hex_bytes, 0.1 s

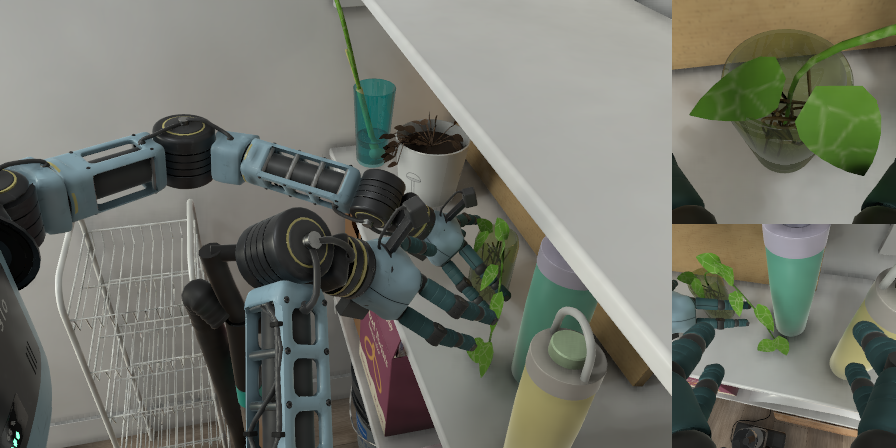R 122 464 478, 76 56 33, 40 0 -92, 101, tips 19 -59 131, 19 59 132, -19 59 132, -19 -58 132. L 237 620 704, 80 60 3, 4 0 -100, 112, tips 19 92 115, 19 -90 117, -19 -91 116, -19 92 115. Camera 675, 0 61 79, 100 0 0

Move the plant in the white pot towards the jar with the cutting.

800800800800800800189800800800800800800800800800800800800800800800800800800000800800800800800800800800800800800800
